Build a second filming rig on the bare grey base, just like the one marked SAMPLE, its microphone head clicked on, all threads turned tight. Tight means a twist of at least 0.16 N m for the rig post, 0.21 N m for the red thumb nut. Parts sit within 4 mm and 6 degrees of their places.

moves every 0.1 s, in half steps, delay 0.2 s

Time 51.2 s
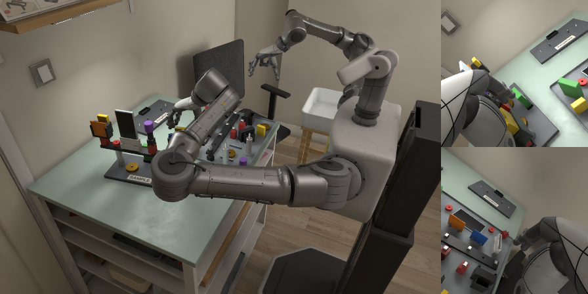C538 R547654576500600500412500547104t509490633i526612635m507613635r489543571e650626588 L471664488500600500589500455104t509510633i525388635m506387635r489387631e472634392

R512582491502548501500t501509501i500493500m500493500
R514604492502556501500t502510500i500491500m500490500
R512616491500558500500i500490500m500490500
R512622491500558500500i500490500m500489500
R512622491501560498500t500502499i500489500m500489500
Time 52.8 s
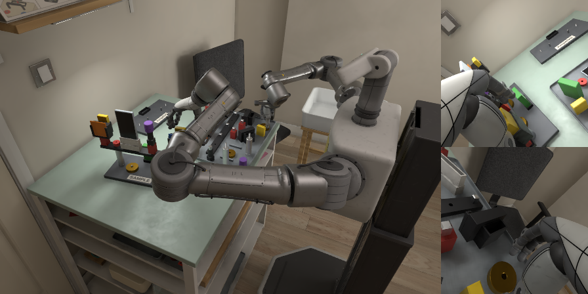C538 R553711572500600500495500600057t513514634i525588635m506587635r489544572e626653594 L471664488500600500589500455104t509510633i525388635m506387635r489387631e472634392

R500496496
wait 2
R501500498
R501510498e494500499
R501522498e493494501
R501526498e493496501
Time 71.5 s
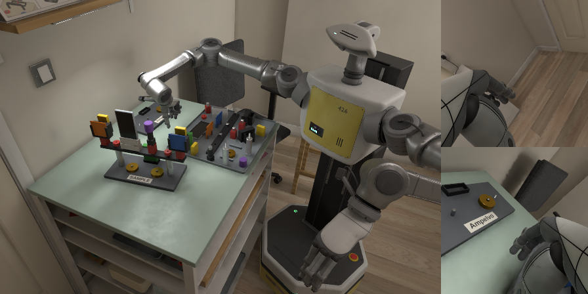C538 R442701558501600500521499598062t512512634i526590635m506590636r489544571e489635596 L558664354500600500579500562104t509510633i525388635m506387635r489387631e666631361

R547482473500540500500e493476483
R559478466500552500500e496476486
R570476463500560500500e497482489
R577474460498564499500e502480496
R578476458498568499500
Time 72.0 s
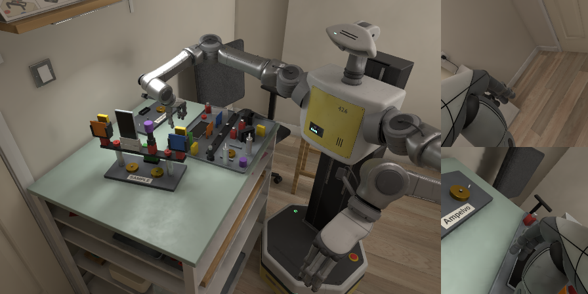C538 R453697552500600500552500586062t512512634i526590635m506590636r489544571e489629594 L558664354500600500579500562104t509510633i525388635m506387635r489387631e666631361

R578476458498568499500
R578478458499568497500
R579480459499568497500
R579482459498568499500
R578482458496566498500
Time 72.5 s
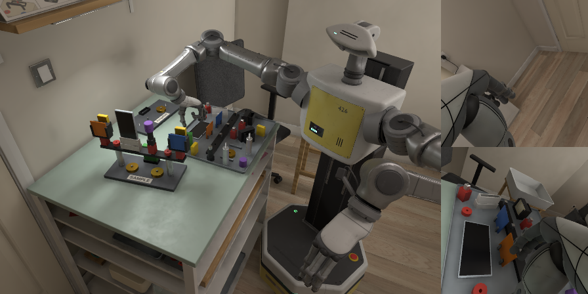C538 R473692540499600500592500540062t512512634i526590635m506590636r489544571e492626598 L558664354500600500579500562104t509510633i525388635m506387635r489387631e666631361

R578484458496568498500
R578486458498568499500
R579488459498568499500
R578492458496566498500
R573496463496562498500
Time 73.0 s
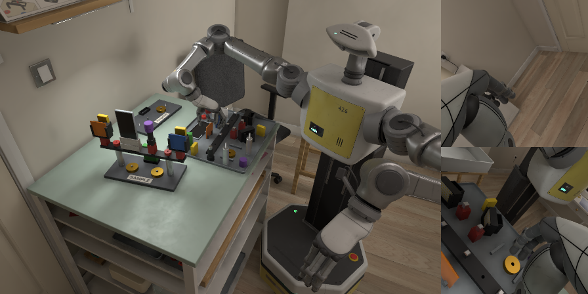C538 R493688529499600501598501480062t512512634i526590635m506590636r489544571e501622607 L558663354500600500579500562104t509510633i525388635m506387635r489387631e666631361

R564498467496556498500
R548498474496542498500
R535500483498528499500
R518500492498516499500
hold
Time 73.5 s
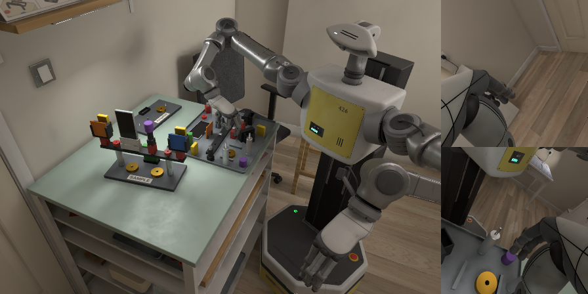C538 R509687521500600501577501437062t512512634i526590635m506590636r489544571e508618613 L558663354500600500579500562104t509510633i525388635m506387635r489387631e666631361

hold
hold
hold
R502500501
hold
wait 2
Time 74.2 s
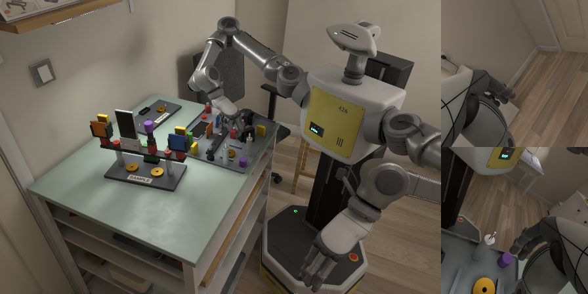C538 R510688520500600500574500433062t512512634i526590635m506590636r489544571e509618614 L558664354500600500579500562104t509510633i525388635m506387635r489387631e666631361

R502516501499490502500
R502536501499478502500
R500556500500472500500
R498564499500470500500
R500556500500476500500
R502540501500484500500
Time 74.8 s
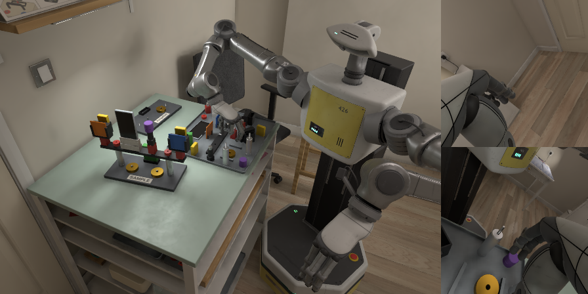C538 R510697520500600500584500446062t512512634i526590635m506590636r489544571e502623609 L558664354500600500579500562104t509510633i525388635m506387635r489387631e666631361

R504520500
hold
R502498501
hold
hold
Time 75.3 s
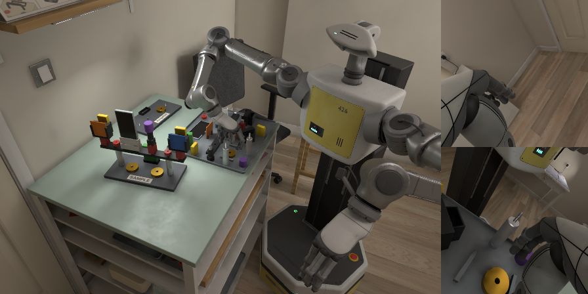C538 R510704520500600500589500454062t512512634i526590635m506590636r489544571e499627607 L558663354500600500579500562104t509510633i525388635m506387635r489387631e666631361

hold
R502514501
R502532501
R502542501
R502544501e486514488
R501538503
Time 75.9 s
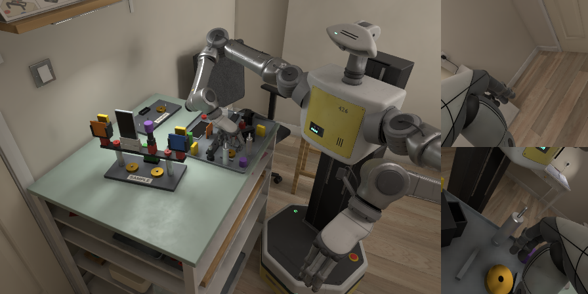C538 R510710519500600500589500454062t512512634i526590635m506590636r489544571e497629606 L558664354500600500579500562104t509510633i525388635m506387635r489387631e666631361

R502528501
R504516502
hold
hold
Rt500502500i500498500m501498500
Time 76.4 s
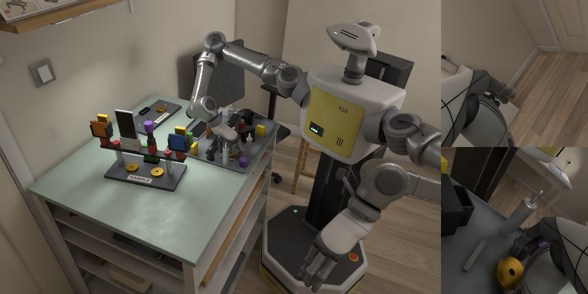C538 R510717520500600500589500454062t512512634i526590635m506590636r489544571e495631604 L558664354500600500579500562104t509510633i525388635m506387635r489387631e666631361

R500498500t501506501i500495500m501495500
Rt501509501i500492500m500491500
Rt502510500i500490500m500490500
Rt502510500i500489500m500489500
Rt500499500i500495500m500499500
Rt501510498i499496499m500495498r500500499
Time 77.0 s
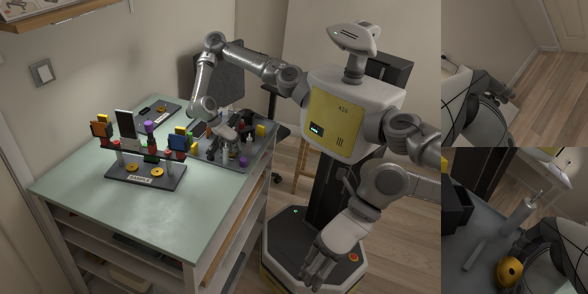C538 R510717520500600500589500454044t514520635i526581636m507580636r489544571e495631604 L558664354500600500579500562104t509510633i525388635m506387635r489387631e666631361

Rt502523495i499492498m499491496r500500497
R502496501t503532491i498487497m499486495
R502482501t503530492r500500497
R502466501t503531491i498484496m500484495r500500497
R502460501t503530491r500500497
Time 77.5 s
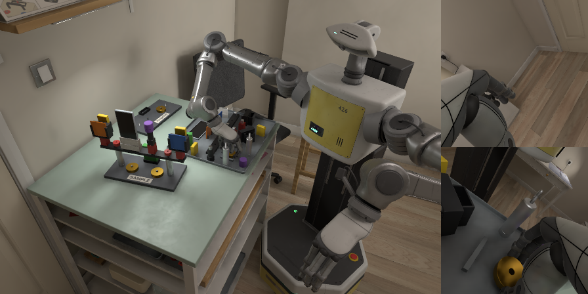C538 R510716520500600500589500454042t514522634i525580635m506579635r489544568e496631604 L558664354500600500579500562104t509510633i525388635m506387635r489387631e666631361

R504462502t503531491r500500497
R502476501t503531491m500485495r500501497
R502490501t503531491r500501497
Rt503531491r500501497
Rt502531491r500501498
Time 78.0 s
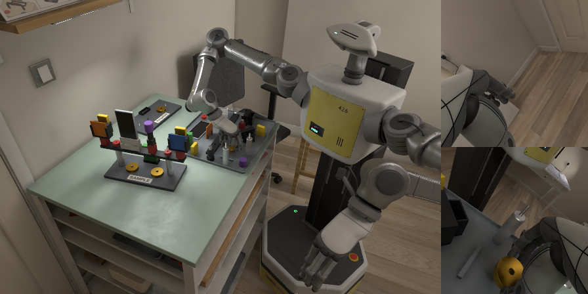C538 R510709520500600500589500454041t514522634i526580635m507579635r489545563e498628606 L558663354500600500579500562104t509510633i525388635m506387635r489387631e666631361

R499496502500498500500t502531491
R487488511500490500500t502531491r500501499
R470476522500480500500t502531491
R447466535502468501500t502531491
R428458545502456501500t502531491
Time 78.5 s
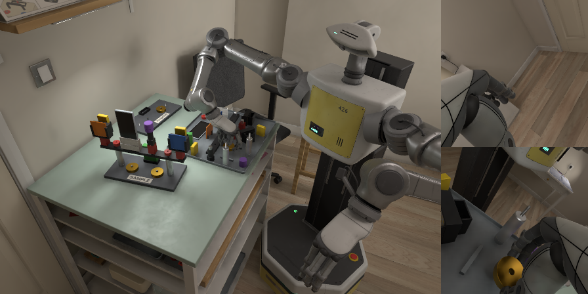C538 R506706522500600500592500461041t514522634i526580635m507579635r489546560e498627606 L558664354500600500579500562104t509510633i525388635m506387635r489387631e666631361

R413456555502446501500t502531491
R406458560502442501500t502531491
R401464564504440502500t502531491
R401468564504440502500t502531491
R401476564504440502500t502531491e480498471
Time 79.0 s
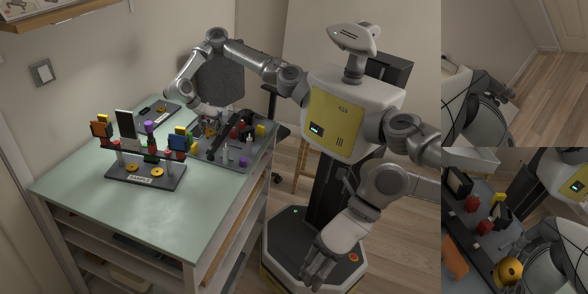C538 R483696537500600499600500508041t514522634i526580635m507579635r489546560e496626603 L558664354500600500579500562104t509510633i525388635m506387635r489387631e666631361

R399482563503438504500t502531491
R398490565504436505500t502531491
R398496565504438505500t502531491
R397504567504438505500t502531491
R397510567503438504500t502531491
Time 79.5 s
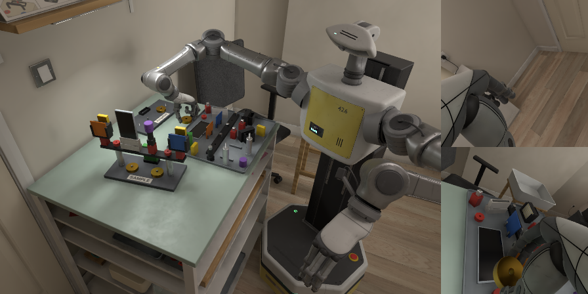C538 R456693554499600499580501560041t514522634i526580635m507579635r489546560e491627597 L558663354500600500579500562104t509510633i525388635m506387635r489387631e666631361

R400514566503438504500t502531491
R401520564502438505500t502531491
R400526566502438505500t502531491
R403528565502440505500t502531491
R411530558502444505500t502531491
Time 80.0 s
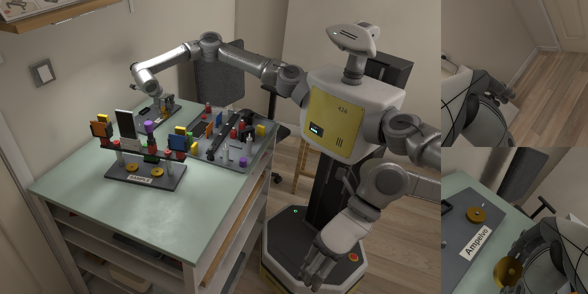C538 R429699571499600498536502593041t514522634i526580635m507579635r489546560e489628594 L558663354500600500579500562104t509510633i525388635m506387635r489387631e666631361

R422530551502450505500t502531491
R440522538502462505500t502531491
R461512526502474505500t502531491
R481504514t502531491
Rt502531491
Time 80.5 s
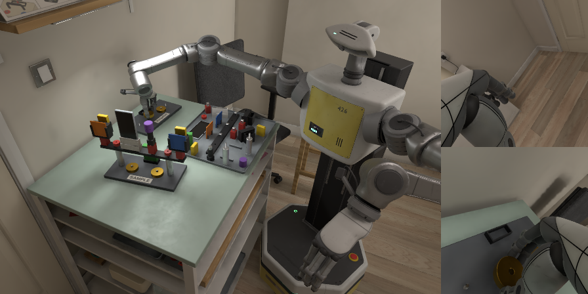C538 R410706583498600498498502600041t514522634i526580635m507579635r489546560e488632593 L558663354500600500579500562104t509510633i525388635m506387635r489387631e666631361

R503496499501498503500t502531491
Rt502531491
Rt502531491
R502496501t502531491
Rt502531491
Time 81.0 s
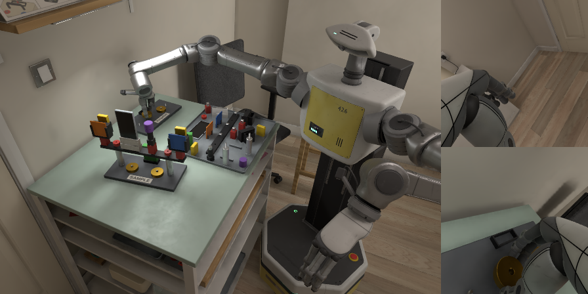C538 R409707584497600498496502600041t514522634i526580635m507579635r489546560e488632594 L558663354500600500579500562104t509510633i525388635m506387635r489387631e666631361

R503500499t502531491
R504506500t502531491
R504510502t501531491
R504512502t501531491m500485496
R504508500t501531491
R504502500t501531491
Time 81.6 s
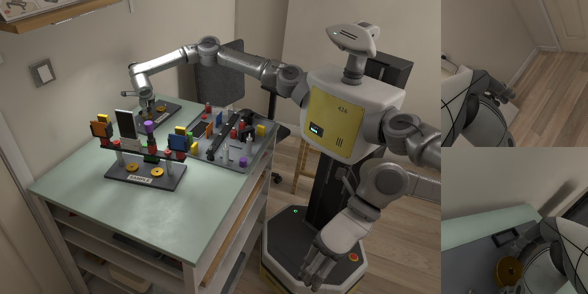C538 R409709584497600498496502600041t514522634i526580635m507578635r489546560e488633594 L558663354500600500579500562104t509510633i525388635m506387635r489387631e666631361

Rt501531491
Rt501531491
Rt501531491
Rt501531491m499485495
Rt501531491
R503492499t501531491
Rt501531491
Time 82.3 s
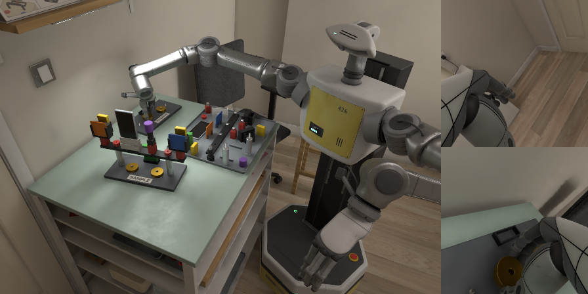C538 R409710584497600498496502600041t514522634i526580635m507579636r489546560e488633594 L558663354500600500579500562104t509510633i525388635m506387635r489387631e666631361

Rt501531491
Rt501531491
Rt501531491
R503498499t501531491e494496490
R503510499t501531491
R503520499500500500500t501524495i499488498m500489497
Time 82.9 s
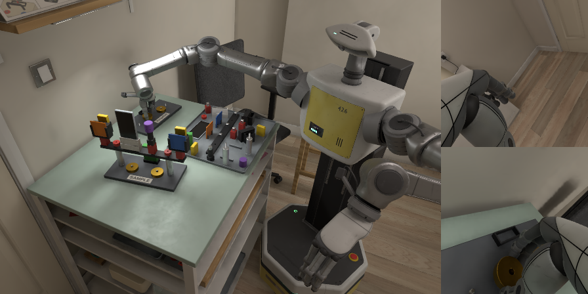C538 R409710584497600498496502600041t514522634i526580635m506578636r489546560e488632593 L558663354500600500579500562104t509510633i525388635m506387635r489387631e666631361

R504516500t500508499i500496500m500496499
Rt500499500i500501500m500501500
hold
Ri499501500m500501500
R503496499t500500499i500501500m500501500
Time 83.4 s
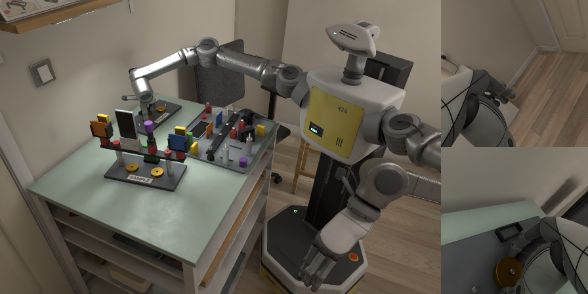C538 R409713584497600498496502600045t513519634i526581636m506580636r489546560e487633593 L558663354500600500579500562104t509510633i525388635m506387635r489387631e666631361

Rt500498500i500503500m500503500
Rt499494500i500507500m500507500r500499503
Rt499492500i500509500m500509500r500498506
Rt499494500i500506500r500497507
Ri500502500r500499506
Rr500500505
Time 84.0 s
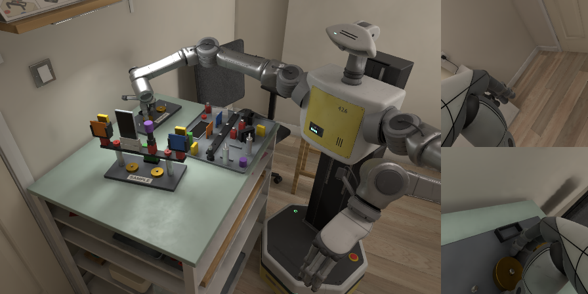C538 R410713584497600498496502600060t512513634i526590636m507588636r489544565e487633593 L558663354500600500579500562104t509510633i525388635m506387635r489387631e666631361

Rt500501500
Rt500501500r500500502
hold
hold
R503476499
R504456497
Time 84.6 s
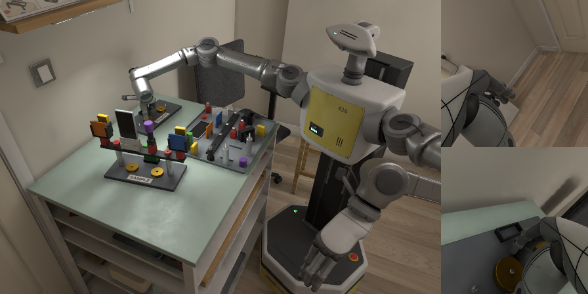C538 R410713584497600498496502600063t512512634i526590636m507590636r489544571e487633592 L558663354500600500579500562104t509510633i525388635m506387635r489387631e666631361

R511450492
R521458482t500502500i500498500m500498500
R542460461501502498500t501505500i500495500m500494500
R559460443t501508500i500492500m500491500
R570460431t502510500i500490500m500489499
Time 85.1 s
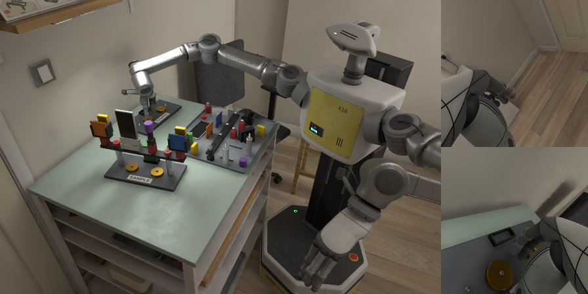C538 R412704581497600498496502600061t512513634i526589636m507589636r489544571e490628595 L558663354500600500579500562104t509510633i525388635m506387635r489387631e666631361

R577460426501502498500t502510500m500494499
R579462422t501503500i500494500m500494500
R579466422499502497500t500503500i500496500
R580470421500502496500m500499500
R580472421500502496500t501513498i499493499m500495498r500500498
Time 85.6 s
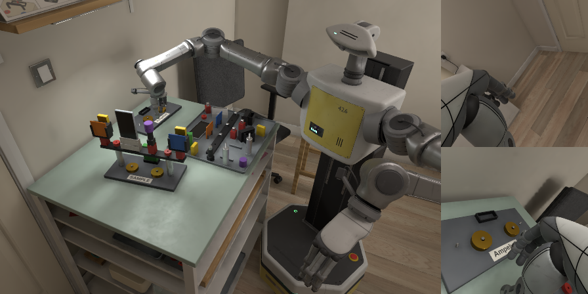C538 R431694562497600499497501600037t514524634i526577636m507577635r489544571e492624597 L558663354500600500579500562104t509510633i525388635m506387635r489387631e666631361

R581478419500502496500t500501500i500499500m500499500r500500501e482494467
R581486419t500499500i500501500r500500501e480484457
R580498421499502497500t499495501m500502501e480476450
R573508429499504497500e478478445
R557518447e480484448
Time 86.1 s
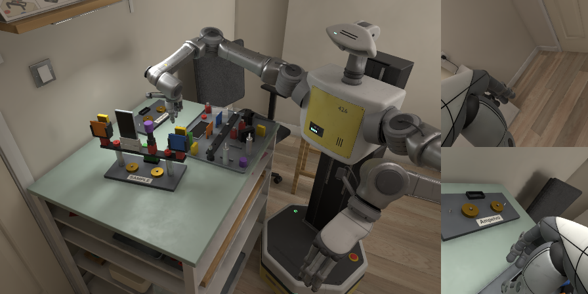C538 R454689539498600500499500600032t515527634i526575636m507575635r489544571e488620589 L558664354500600500579500562104t509510633i525388635m506387635r489387631e666631361

R537524466e485490460
R518516485499500497500e491496475
R506504497
hold
hold
